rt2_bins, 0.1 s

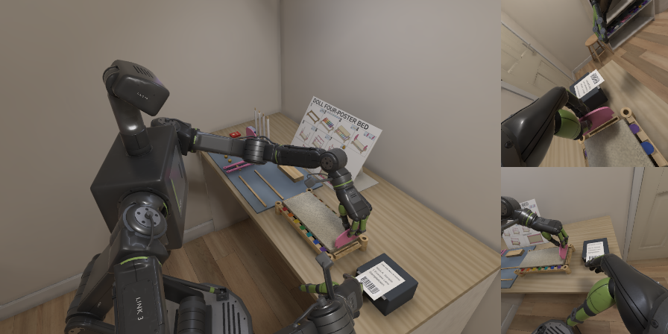R 448 -287 180, -25 71 -66, 97 18 -18, 96, tips 15 -12 123, 21 106 124, 4 106 125, -13 107 122, -28 104 102. L 587 -88 125, 3 -4 -100, -39 92 -5, 0, tips 16 -39 124, 23 -52 126, 6 -53 125, -10 -43 56, -22 -42 51. Base. Camera 271 -718 839, 4 82 -57, 99 -10 -7

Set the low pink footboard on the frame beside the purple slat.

0 128 128 128 128 128 128 0 128 128 128 128 128 128 128 128 128 128 128 128 128 128 128 127 128 126 128 127 127 255 128 128 128 128 128 128 128 128 128 128 128 128 128 128 128 128 128 128
